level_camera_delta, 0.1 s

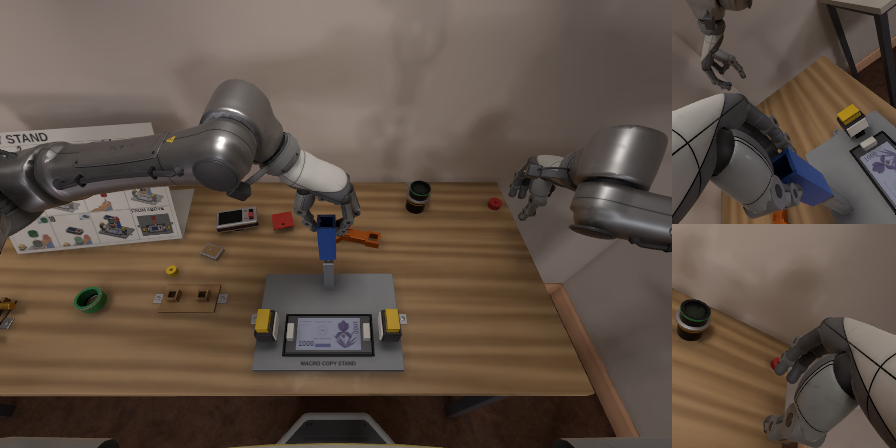R 382 467 423, -1 100 0, 23 0 97, 46, tips 14 20 134, 26 82 136, 7 82 135, -11 43 71. L -16 426 331, 1 100 0, -100 1 -1, 27, tips 15 -28 134, 26 -71 136, 6 -71 136, -11 -46 60. Base. Head 0 52. Camera 679, 0 79 62, 100 0 0

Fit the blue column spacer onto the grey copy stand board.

R500500500500500500501t500500500i500500500m500500500r500500500 L501504500501501501485t498478494i498511497m500510496r500501500 B500500500
